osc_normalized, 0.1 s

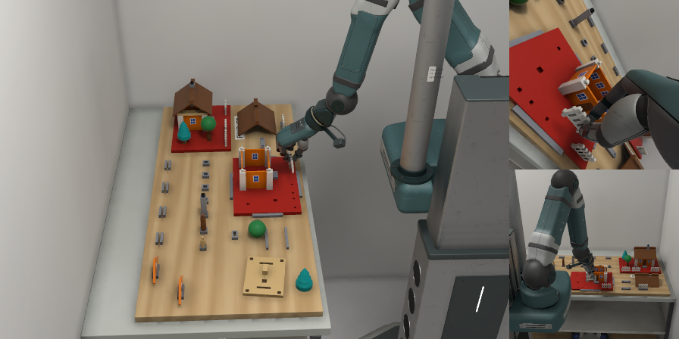R 229 404 99, 32 -1 -95, -1 100 -1, 0, tips 15 37 124, 16 54 126, 6 44 70. Base. Camera -1206 525 1118, 81 -1 -59, -2 -100 -1

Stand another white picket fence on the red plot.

[0.000, 0.000, 0.000, 0.000, 0.000, 0.000, 1.00, 0.000, 0.000, 0.000, 0.000, 0.000, 0.000, 0.000, 0.000, 0.000, -0.054, 0.000, -0.001]
